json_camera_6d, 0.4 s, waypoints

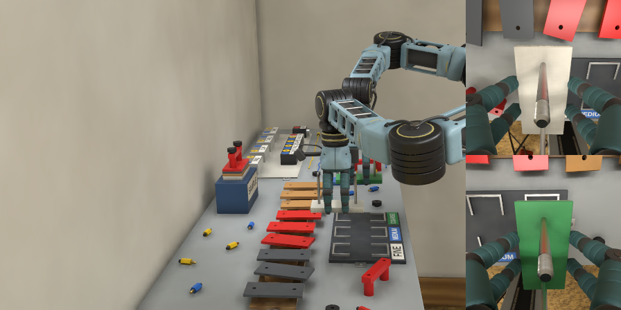R 323 54 1676, 6 97 24, 19 -25 95, 50, tips 19 -32 131, 19 34 131, -19 34 131, -19 -33 131. L 232 106 1452, 7 97 24, 19 -25 95, 50, tips 19 33 131, 19 -34 131, -19 -34 131, -19 33 131. Base. Camera 596, -6 -97 -24
{"right": {"position": [0.323, 0.054, 1.676], "rotation": [-0.981, 0.013, 0.195, 0.186, -0.247, 0.951], "gripper": 0.050, "thumb": [0.019, -0.032, 0.131], "index": [0.019, 0.034, 0.131], "middle": [-0.019, 0.034, 0.131], "ring": [-0.019, -0.033, 0.131]}, "left": {"position": [0.232, 0.106, 1.452], "rotation": [-0.981, 0.018, 0.196, 0.185, -0.247, 0.951], "gripper": 0.050, "thumb": [0.019, 0.033, 0.131], "index": [0.019, -0.034, 0.131], "middle": [-0.019, -0.034, 0.131], "ring": [-0.019, 0.033, 0.131]}, "base": [0.000, 0.000, 0.000]}

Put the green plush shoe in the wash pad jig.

{"right": {"position": [0.328, 0.087, 1.681], "rotation": [-0.982, 0.017, 0.187, 0.177, -0.247, 0.953], "gripper": 0.035, "thumb": [0.019, -0.019, 0.128], "index": [0.019, 0.013, 0.127], "middle": [-0.019, 0.014, 0.127], "ring": [-0.019, -0.013, 0.126]}, "left": {"position": [0.232, 0.105, 1.452], "rotation": [-0.981, 0.018, 0.195, 0.185, -0.247, 0.951], "gripper": 0.036, "thumb": [0.019, 0.020, 0.128], "index": [0.019, -0.013, 0.126], "middle": [-0.019, -0.013, 0.126], "ring": [-0.019, 0.013, 0.126]}, "base": [0.000, 0.000, 0.000]}
